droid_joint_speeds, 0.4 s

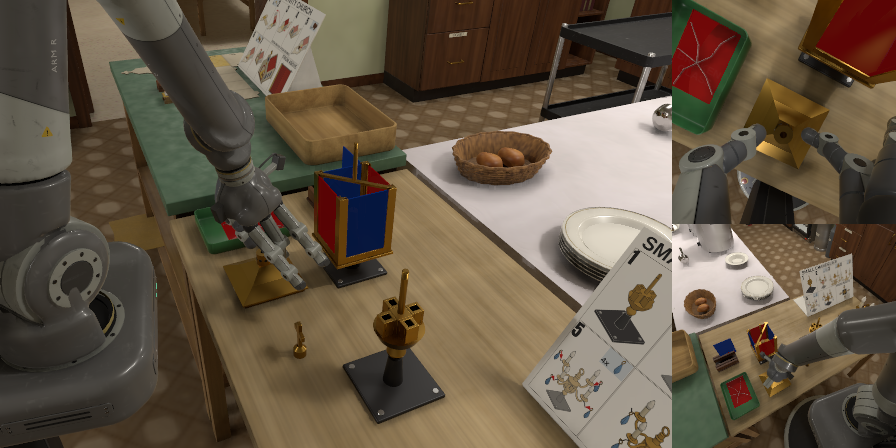R joints -45 7 -3 144 -11 17 100, 347 250 843, 21 14 -97, 56 -83 0, 46, tips 0 -36 176, 30 125 157, 0 33 178, -30 124 158. Torso joints 669. Camera 248 -574 1456, 23 79 -56, 96 -26 2

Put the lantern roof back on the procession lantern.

[-0.01, 0.09, -0.01, 0.02, 0.01, -0.13, 0.06, 0.70, 0.000, 0.000, 0.000, 0.000, 0.000, 0.000, 0.000, 0.000, 0.000, 0.000, 0.000, 0.000, 0.000]
